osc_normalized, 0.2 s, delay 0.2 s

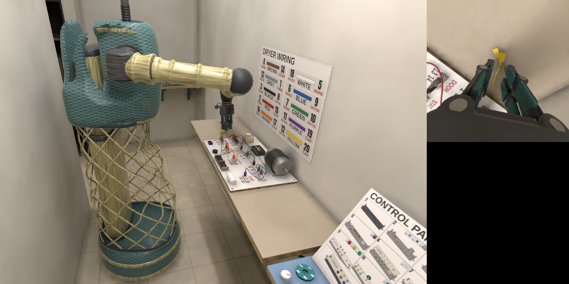R 580 178 904, 5 -5 -100, 71 71 0, 26. Base. Camera 442 -1426 1589, 3 89 -45, 100 -2 3

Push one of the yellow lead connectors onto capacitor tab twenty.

[0.082, -0.080, -0.048, -0.001, -0.001, 0.006, 0.66, 0.000, 0.000, 0.000]
